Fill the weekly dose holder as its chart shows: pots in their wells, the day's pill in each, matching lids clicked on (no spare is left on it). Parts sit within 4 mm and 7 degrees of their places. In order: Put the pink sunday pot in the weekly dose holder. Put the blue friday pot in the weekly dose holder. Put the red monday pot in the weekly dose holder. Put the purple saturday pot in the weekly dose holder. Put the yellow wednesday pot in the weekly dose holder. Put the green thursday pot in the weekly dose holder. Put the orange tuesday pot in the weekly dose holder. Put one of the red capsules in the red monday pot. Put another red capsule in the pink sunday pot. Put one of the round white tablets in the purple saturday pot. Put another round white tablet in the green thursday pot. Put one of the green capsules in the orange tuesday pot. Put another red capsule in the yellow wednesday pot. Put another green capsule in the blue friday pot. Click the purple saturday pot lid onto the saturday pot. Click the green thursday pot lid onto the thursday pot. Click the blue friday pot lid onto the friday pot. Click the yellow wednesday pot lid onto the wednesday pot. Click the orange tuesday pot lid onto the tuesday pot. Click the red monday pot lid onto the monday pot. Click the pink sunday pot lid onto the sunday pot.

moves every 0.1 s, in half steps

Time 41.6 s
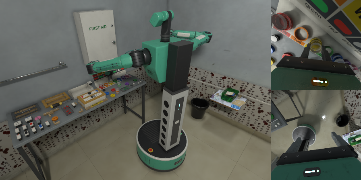C531 R594636668500600500587500550110e685592650 L422702630500600499534500594040e409623541

L501512497
L499506498
hold
hold
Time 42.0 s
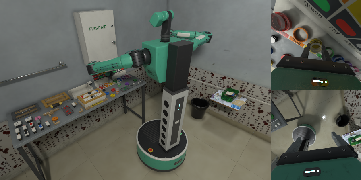C531 R594636668500600500587500550110e685592650 L422704630500600500534500594040e410624541

L501500497500500500510
hold
hold
hold
L501492497
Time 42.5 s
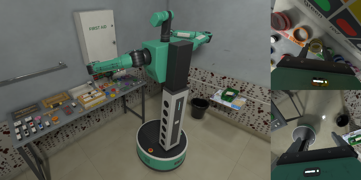C531 R594636668500600500587500550110e685592650 L422705630500600499534500594050e410624541

L509472494
L519452488
L544450474
L566460461
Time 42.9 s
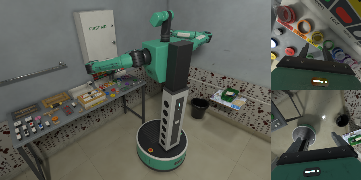C531 R594636668500600500587500550110e685592650 L429696626500600500534500594050e408621538

L580478451
L583494450
L575508455e499504492
L561514465
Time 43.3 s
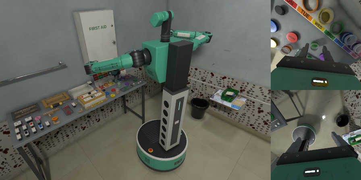C531 R594636668500600500587500550110e685592650 L446695617500600500534500594050e407621534

L537512479
L513508490
hold
L499500498502500499500
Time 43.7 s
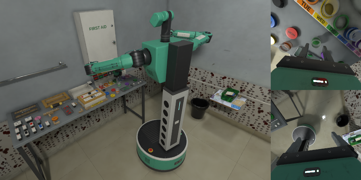C531 R594636668500600500587500550110e685592650 L449697615500600500534500594050e408622534

hold
hold
L500520500
L500540500
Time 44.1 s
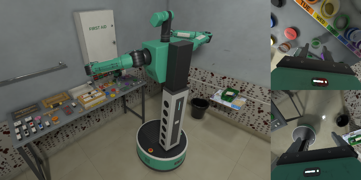C531 R594636668500600500587500550110e685592650 L449700616500600501534499594050e408623534

L501544497498500501500
L501534497
L502518499
hold
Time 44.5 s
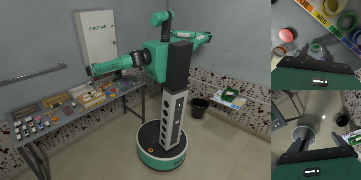C531 R594636668500600500587500550110e685592650 L449706615500600500534500594050e409626535

hold
L499498498500500500487
hold
hold
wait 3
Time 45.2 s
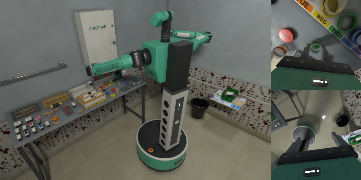C531 R594636668500600500587500550110e685592650 L449706615500600500534500594040e409626535

L497472503
L492448512
L478442537
L465452559
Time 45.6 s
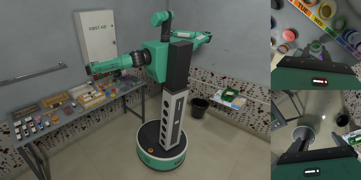C531 R594636668500600500587500550110e685592650 L446698619500600500534500594040e408623537

L456470578
L451490582502500499500
L456506573
L465512559
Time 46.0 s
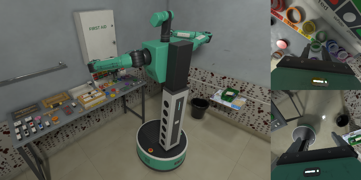C531 R594636668500600500587500550110e685592650 L437695636501600500534500594040e411623548

L479512534
L492508512
hold
hold
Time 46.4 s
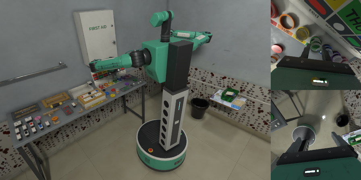C531 R594636668500600500587500550110e685592650 L434697641500600500534500594040e412624552

hold
L501510497
L501518497
L501520497
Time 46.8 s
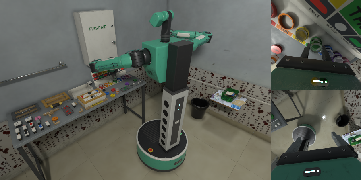C531 R594636668500600500587500550110e685592650 L434699641500600500534500594040e413625552

L501518497
L501518497
L501518497
L501512497
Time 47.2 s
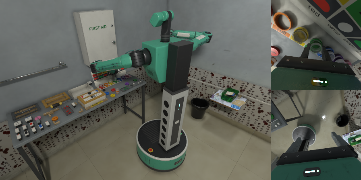C531 R594636668500600500587500550110e685592650 L434704641500600500534500594040e413627552

L499506498
hold
hold
hold
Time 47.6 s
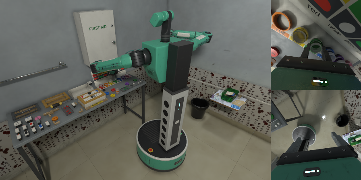C531 R594636668500600500587500550110e685592650 L434704641500600500534500594040e414627552

L499500498500500500510
hold
hold
hold
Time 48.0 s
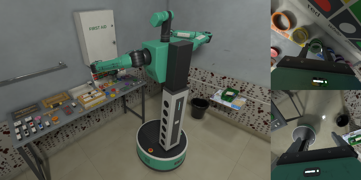C531 R594636668500600500587500550110e685592650 L434705641500600500535500594050e414627552

L501494497
L500472496
L501450487
L508448456e480470465
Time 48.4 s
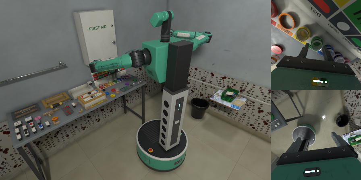C531 R594636668500600500587500550110e685592650 L434698639500600500534500594050e412625551

L519462424
L521478406
L522492399
L522498399
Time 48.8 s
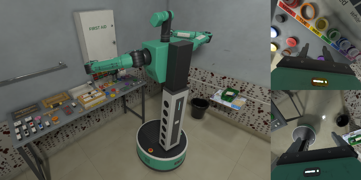C531 R594636668500600500587500550110e685592650 L439694619500600501534500594050e407620535

L523500401
L523500401
L523500401
L524500402
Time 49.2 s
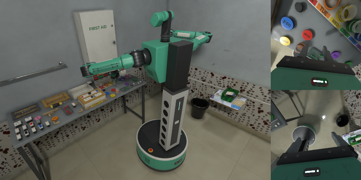C531 R594636668500600500587500550110e685592650 L444694598500600501534500594050e406618518

L522504403
L520510415
L517514429
L509512458
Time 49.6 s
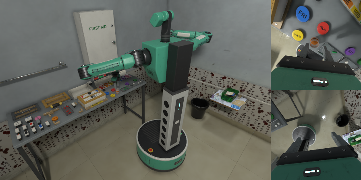C531 R594636668500600500587500550110e685592650 L448696581500600500535500594050e406616503

L502506484
L501502497
hold
hold
hold
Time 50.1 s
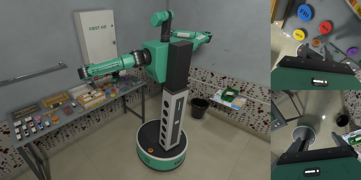C531 R594636668500600500587500550110e685592650 L448697580500600500535500594050e407615501

L500520500
L501540502e500512515
L503544501e500514515
L501536502e499510513
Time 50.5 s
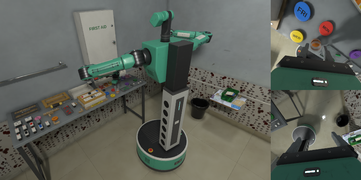C531 R594636668500600500587500550110e685592650 L448704581500600500535500594050e407617504

L501520497e500508506
hold
hold
L500498500500500500487
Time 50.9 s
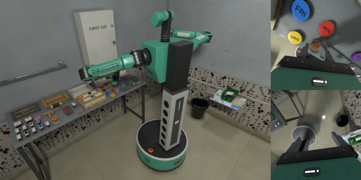C531 R594636668500600500587500550110e685592650 L448707581500600500535500594050e407618504

L500500500
hold
hold
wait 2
L495472504
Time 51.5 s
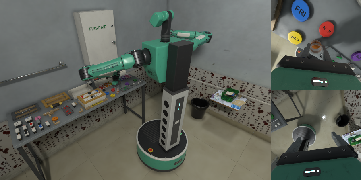C531 R594636668500600500587500550110e685592650 L448706581500600500535500594040e407618504

L486448514
L465442536
L446452554
L434470567
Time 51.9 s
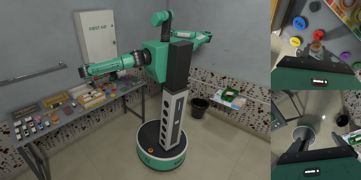C531 R594636668500600500587500550110e685592650 L439695590500600500534500594040e406615506

L430486573
L429496571
L429498571e497502553
L429500571503500501500e500502558
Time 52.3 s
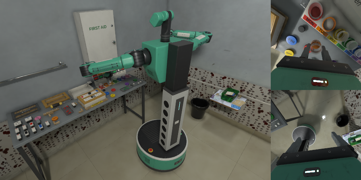C531 R594636668500600500587500550110e685592650 L423694606501600500534500594040e405616516

L431500570
L439508563
L450512552
L469510532
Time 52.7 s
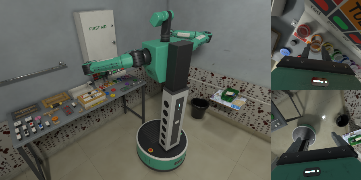C531 R594636668500600500587500550110e685592650 L411696619501600500534500594040e406618527

L489506511
L499502498
L500500496501500502500
hold
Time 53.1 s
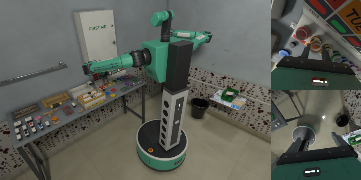C531 R594636668500600500587500550110e685592650 L410697619500600500534500594040e406618529

hold
L501508497
L500518496
L499522496
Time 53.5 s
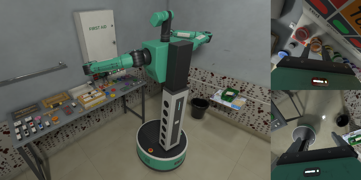C531 R594636668500600500587500550110e685592650 L410700619500600500534500594040e406619529

L499520498
L502518499
L502516499
L501510497
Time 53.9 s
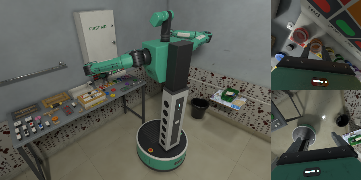C531 R594636668500600500587500550110e685592650 L410704619500600500534500594040e407621530

L501506497
hold
hold
L500500500500500500511
hold
